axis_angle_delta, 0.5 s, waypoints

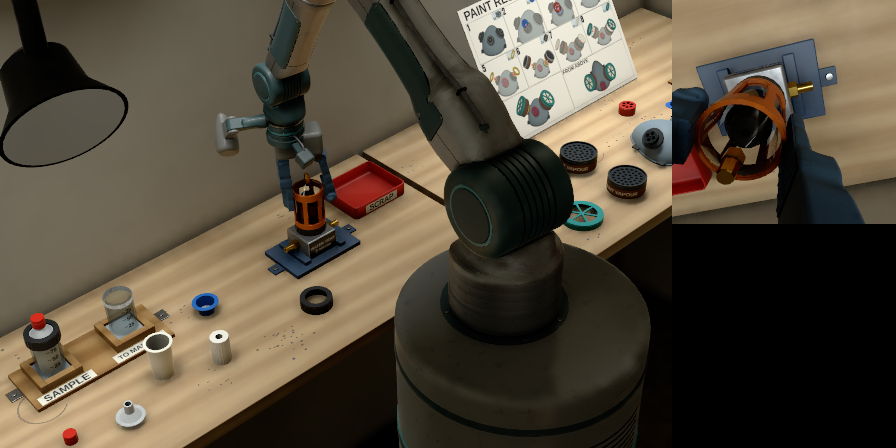R 598 -68 118, 0 0 -100, 50 86 0, 58. Base. Camera -734 884 1279, 63 -49 -60, -65 -76 -6

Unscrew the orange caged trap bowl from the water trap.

position: -1.9 0.2 0.2; rotation: 0.00 0.00 1.00 39.5; gripper: 4.6
